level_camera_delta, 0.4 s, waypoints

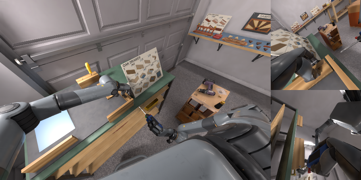R 110 600 238, -62 -3 78, -63 -58 -52, 36, tips 12 19 122, 26 69 125, 6 74 125, -14 64 120. L -64 557 433, 6 100 -2, -77 3 -63, 11, tips 17 -33 123, 25 -61 124, 6 -60 124, -14 -59 121. Base. Camera 634, 0 75 66, 100 0 0

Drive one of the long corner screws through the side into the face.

R483494516507489501485t508545482i498474490m500483494r500497499 L500500500501499499489t507458477i498526488m500517491r501509497 B500500500
